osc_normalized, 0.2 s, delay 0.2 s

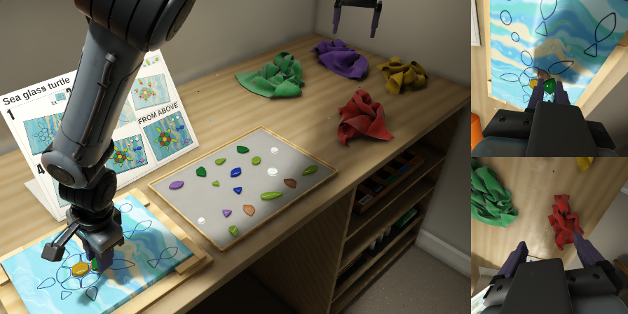R 130 -320 255, 0 0 -100, -94 -34 0, 94. L 197 572 71, 19 -1 -98, -98 3 -19, 23. Base. Camera -329 829 708, 49 -63 -61, -79 -61 -1

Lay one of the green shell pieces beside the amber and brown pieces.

[0.000, 0.000, 0.000, 0.000, 0.000, 0.000, -1.00, -0.001, 0.013, 0.001, 0.000, 0.000, 0.000, 0.80, 0.000, 0.000, 0.000]
